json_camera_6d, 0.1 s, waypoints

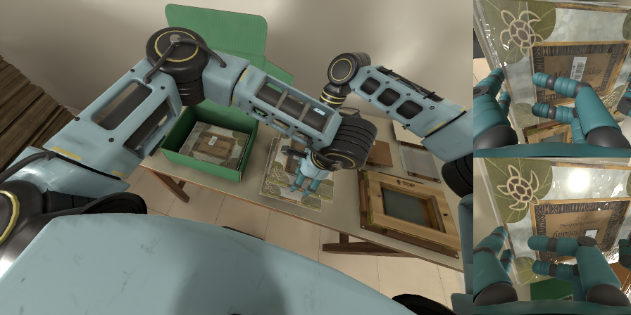R 243 -56 529, -9 70 71, -33 65 -68, 32, tips 19 -66 129, 19 -17 103, -19 -17 103, -19 -66 129. L 204 36 476, 9 27 96, 33 -92 22, 36, tips 19 -16 115, 19 -68 128, -19 -68 127, -19 -17 103. Base. Camera 542, 0 -50 -87
{"right": {"position": [0.243, -0.056, 0.529], "rotation": [0.940, 0.298, -0.167, -0.329, 0.653, -0.683], "gripper": 0.032, "thumb": [0.019, -0.066, 0.129], "index": [0.019, -0.017, 0.103], "middle": [-0.019, -0.017, 0.103], "ring": [-0.019, -0.066, 0.129]}, "left": {"position": [0.204, 0.036, 0.476], "rotation": [-0.939, -0.297, 0.171, 0.331, -0.917, 0.224], "gripper": 0.036, "thumb": [0.019, -0.016, 0.115], "index": [0.019, -0.068, 0.128], "middle": [-0.019, -0.068, 0.127], "ring": [-0.019, -0.017, 0.103]}, "base": [0.000, 0.000, 0.000]}

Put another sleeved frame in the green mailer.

{"right": {"position": [0.241, -0.073, 0.495], "rotation": [0.940, 0.296, -0.168, -0.327, 0.653, -0.683], "gripper": 0.016, "thumb": [0.019, -0.058, 0.131], "index": [0.019, -0.017, 0.103], "middle": [-0.019, -0.017, 0.103], "ring": [-0.019, -0.057, 0.131]}, "left": {"position": [0.204, 0.015, 0.444], "rotation": [-0.940, -0.295, 0.169, 0.328, -0.917, 0.225], "gripper": 0.020, "thumb": [0.019, -0.016, 0.115], "index": [0.019, -0.058, 0.131], "middle": [-0.019, -0.058, 0.131], "ring": [-0.019, -0.018, 0.104]}, "base": [0.000, 0.001, 0.000]}
